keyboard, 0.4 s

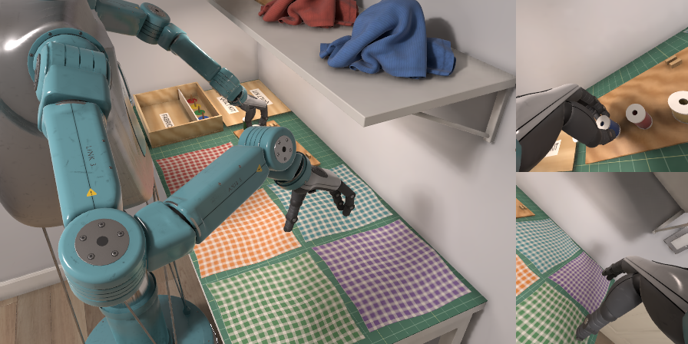R 88 557 607, 0 100 0, 91 0 41, 96, tips 15 -12 123, 21 106 124, 4 106 125. L -33 731 1231, 1 100 0, -72 1 -70, 23, tips 15 -25 124, 22 -61 126, 4 -65 125. Base. Camera 1587, -2 59 80, 100 4 0

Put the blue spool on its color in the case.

L> a10 r49 w8 x15 thumb 1 -1 0 index 0 2 -1
